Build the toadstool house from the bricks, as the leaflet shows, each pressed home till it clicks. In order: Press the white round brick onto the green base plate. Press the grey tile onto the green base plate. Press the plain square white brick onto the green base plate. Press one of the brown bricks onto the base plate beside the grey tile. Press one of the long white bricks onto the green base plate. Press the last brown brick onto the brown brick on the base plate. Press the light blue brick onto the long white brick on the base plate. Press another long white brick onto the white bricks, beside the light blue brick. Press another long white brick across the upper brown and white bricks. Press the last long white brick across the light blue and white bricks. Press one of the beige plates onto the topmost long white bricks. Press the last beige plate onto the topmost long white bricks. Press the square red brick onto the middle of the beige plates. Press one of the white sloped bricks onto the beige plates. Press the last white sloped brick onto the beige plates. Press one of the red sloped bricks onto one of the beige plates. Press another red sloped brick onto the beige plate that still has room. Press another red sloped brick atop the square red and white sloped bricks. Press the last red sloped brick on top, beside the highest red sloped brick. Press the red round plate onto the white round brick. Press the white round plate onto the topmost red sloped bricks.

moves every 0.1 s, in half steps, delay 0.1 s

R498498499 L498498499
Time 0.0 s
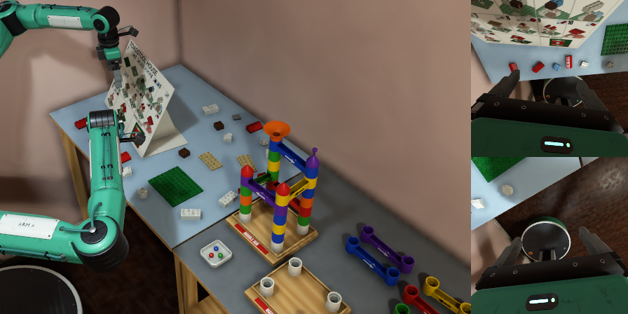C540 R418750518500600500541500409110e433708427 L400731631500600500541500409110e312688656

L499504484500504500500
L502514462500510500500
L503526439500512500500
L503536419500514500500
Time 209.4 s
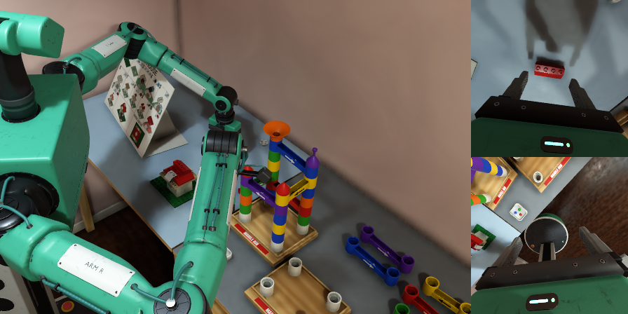C540 R498712451500600500509500400110e483671359 L497791610500600500584500446080e417694631

L498496498
hold
hold
L498512500
L498528502
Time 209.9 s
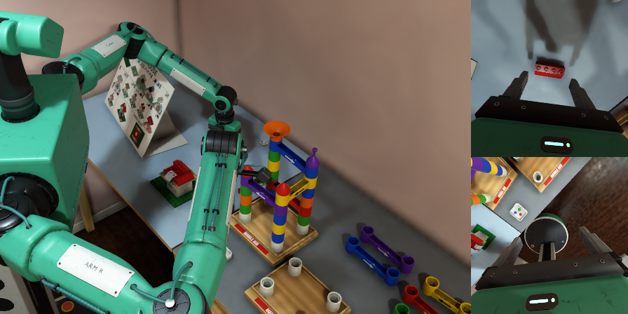C540 R498712451500600500509500400110e483671359 L497791610500600500584500446080e417694631

L498536500
L498538498
L500526498
L498510498
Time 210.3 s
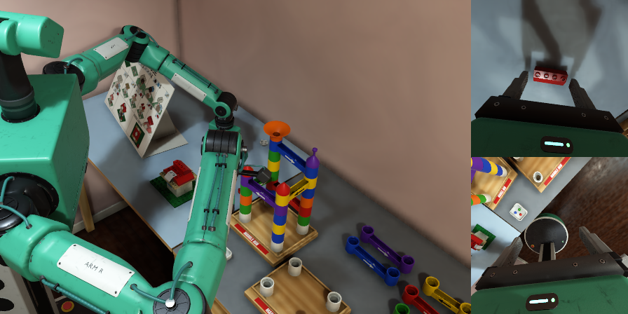C540 R498712451500600500509500400110e483671359 L497799610500600500584500446080e419697630

L498500498
hold
L500498498500500500472
hold
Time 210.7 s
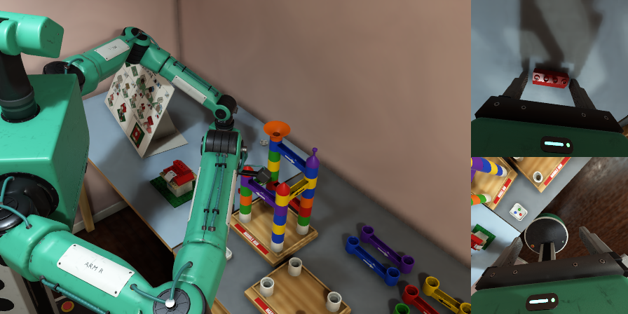C540 R498712451500600500509500400110e483671359 L497800610500600500584500446080e419698629

hold
hold
L498490498
L498462498
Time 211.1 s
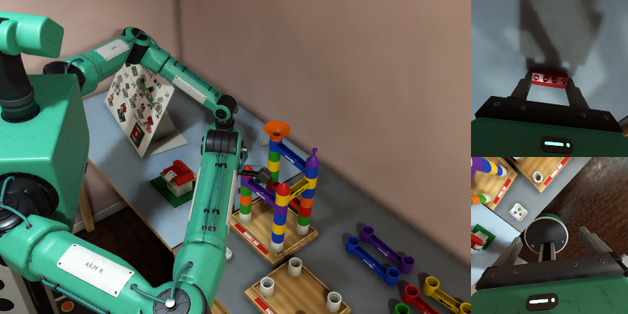C540 R498712451500600500509500400110e483671359 L497800610500600500584500446062e419698629

L497434497500502500500
L486428483500506500500
L471434463500510500500
L455442444500512502500
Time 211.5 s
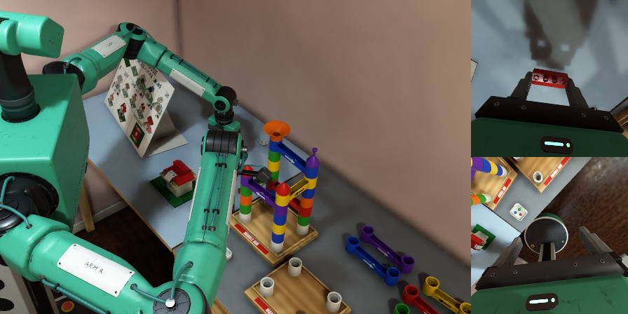C540 R498712451500600500509500400110e483671359 L496790609501600500583499445062e415694631

L446444430500512502500
L440446423500512500500e475480508
L436448424500512500500e475478508
L431448427500512500500
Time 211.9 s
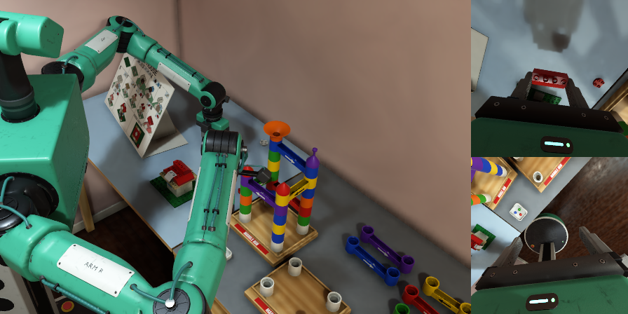C540 R498712451500600500509500400110e483671359 L487779597500600500579500438062e408689634

L429452428500512502500
L426464426498512502500
L426478424498512502500
L430492425500512500500
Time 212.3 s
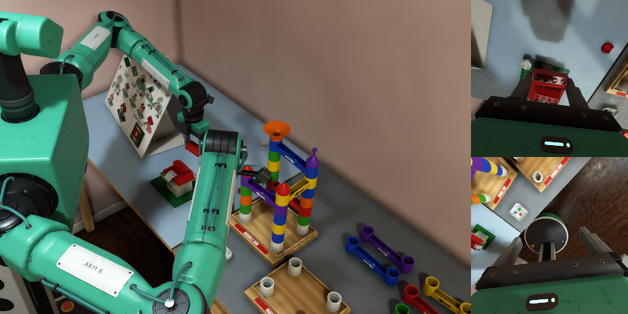C540 R498712451500600500509500400110e483671359 L471768579500600500572500430062e401686635

L436504432500512500500
L452516449498512500500
L468520466498510500500
L484514481500506500500
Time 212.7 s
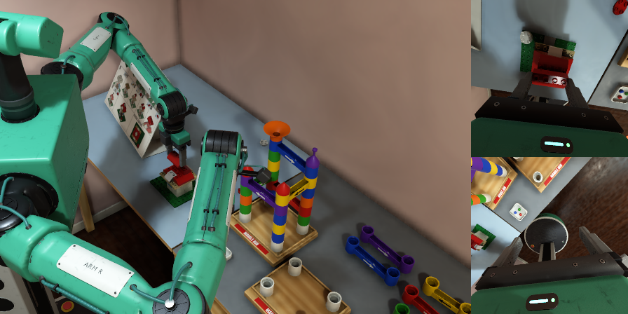C540 R498712451500600500509500400110e483671359 L458768566500600500566500425062e402688635

L494504493
hold
hold
L500500498
L500506498500502500500
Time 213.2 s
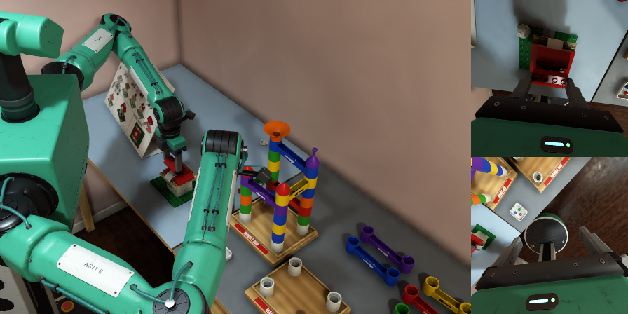C540 R498712451500600500509500400110e483671359 L456771563500600500563500423062e403689635

L500518498
L500528498
L502524500
L504516499
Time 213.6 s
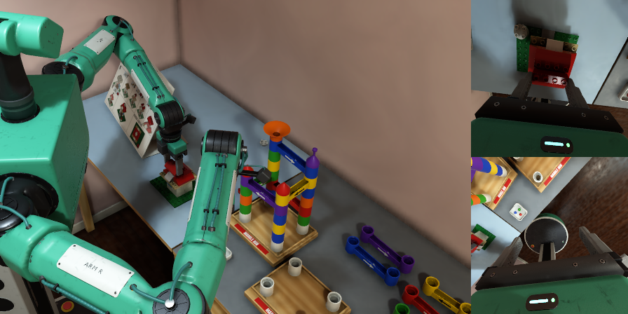C540 R498712451500600500509500400110e483671359 L456775563500600500563500422062e404690634

L500508502
L497502503
L498500500
L501500496
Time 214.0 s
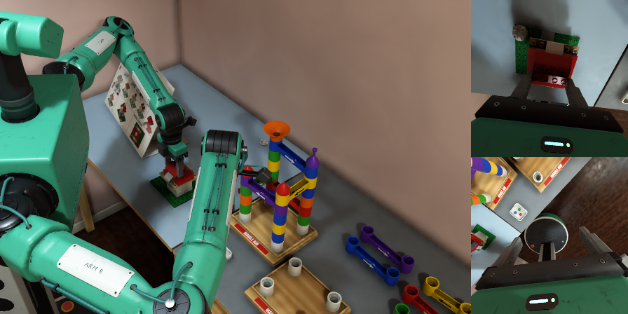C540 R498712451500600500509500400110e483671359 L456777564500600500562500422062e405691634

L499500496
L498500500
L498502500
L498506498
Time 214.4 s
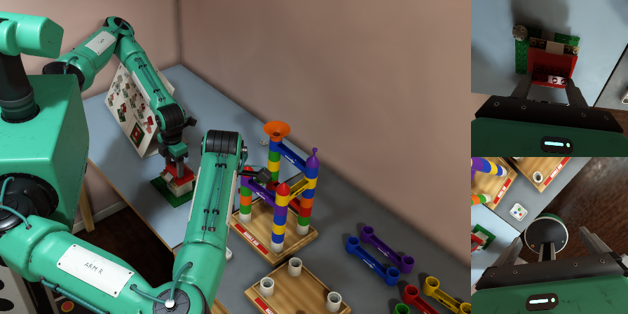C540 R498712450500600500509500400110e483671359 L456777563500600500562500422062e405691634

L497522497
L497538497
L497536497
Le516508497
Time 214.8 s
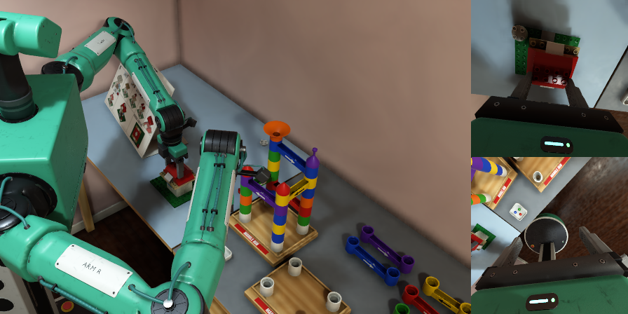C540 R498712450500600500509500400110e483671360 L457778563501600501563500422062e406692634

hold
hold
L498518498
L498502498
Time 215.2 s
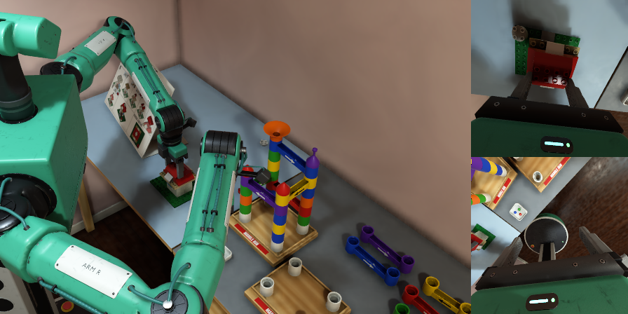C540 R498713450500600500509500400110e483671360 L457778563501600501563500422062e406691634

L497498497
L497498497498500502512
hold
hold
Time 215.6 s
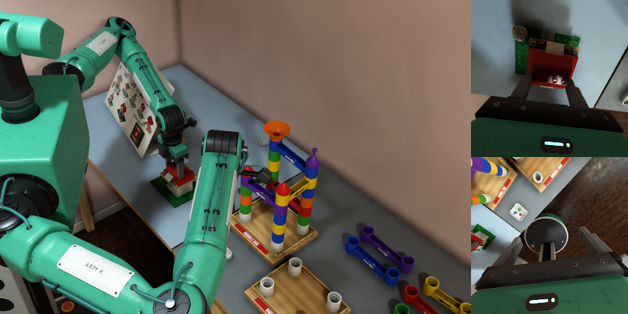C540 R498712451500600500509500400110e483671359 L457778563500600501563500422072e406691634

hold
L498492498
L498462498
L500434500
